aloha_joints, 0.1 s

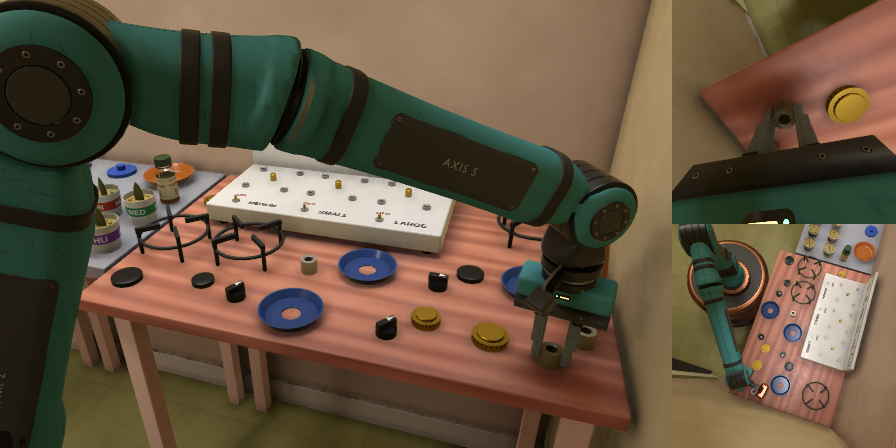R joints 37 16 98 0 65 -47, 644 -441 21, 0 0 -100, -18 98 0, 27. Camera 45 -569 522, 67 56 -48, 63 -77 -2
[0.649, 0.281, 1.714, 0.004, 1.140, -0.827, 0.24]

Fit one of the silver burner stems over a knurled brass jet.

[0.649, 0.279, 1.707, 0.004, 1.151, -0.827, 0.16]
